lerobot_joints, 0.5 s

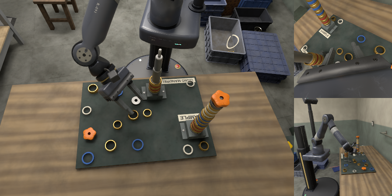R joints 24 49 86 -123 -64 -128, 557 -35 125, 29 70 -66, 93 -37 1, 55. Torso joints 510. Base. Camera 820 31 674, -47 -5 -88, -18 98 4
{"j1.pos": 23.8, "j2.pos": 48.6, "j3.pos": 85.7, "j4.pos": -122.5, "j5.pos": -63.5, "j6.pos": -127.7, "grip.pos": 50, "t1.pos": 510.2, "forward.pos": 0.0, "left.pos": 0.0, "turn_left.pos": 0.0}

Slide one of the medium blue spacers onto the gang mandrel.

{"j1.pos": 17.3, "j2.pos": 61.8, "j3.pos": 67.7, "j4.pos": -119.9, "j5.pos": -60.6, "j6.pos": -120.0, "grip.pos": 50, "t1.pos": 510.2, "forward.pos": 0.1, "left.pos": -0.1, "turn_left.pos": 0.0}
